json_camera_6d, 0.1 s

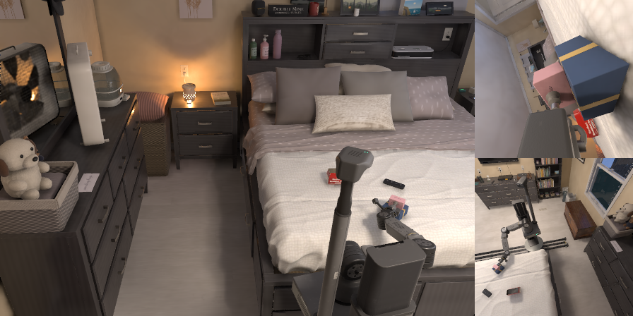R 847 244 2172, 57 -35 74, -18 83 53, 0. Base. Camera 1406, 1 -86 -52
{"arm": {"position": [0.847, 0.244, 2.172], "rotation": [0.803, 0.434, -0.410, -0.179, 0.830, 0.528], "gripper": 0.000}, "base": [0.000, 0.000, 0.000]}

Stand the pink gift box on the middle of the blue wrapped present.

{"arm": {"position": [0.847, 0.247, 2.175], "rotation": [0.801, 0.435, -0.411, -0.186, 0.834, 0.520], "gripper": 0.040}, "base": [0.000, 0.000, 0.000]}
